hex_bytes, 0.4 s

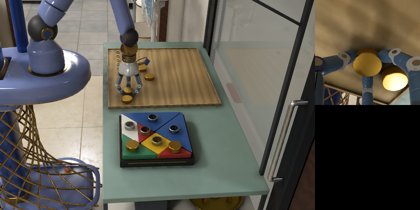R -81 932 1421, 0 100 0, 7 0 -100, 38, tips 0 -27 146, 23 13 145, -24 14 146. Base. Camera 1796, 3 58 82, 100 -5 0

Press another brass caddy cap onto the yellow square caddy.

82988D6D67FF801838D62800800800800800800800800800800800800
